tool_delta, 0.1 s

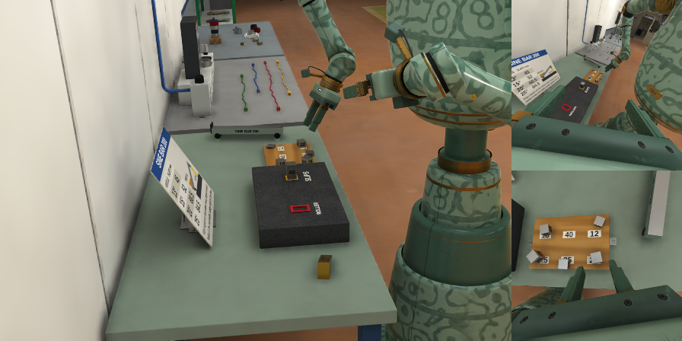R 130 598 1764, -49 86 -13, -26 0 97, 44. L 210 314 1120, -27 34 90, 95 -3 30, 110. Base. Camera 674, -2 39 92, 100 6 0

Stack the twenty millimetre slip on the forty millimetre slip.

R500500502 L500500500
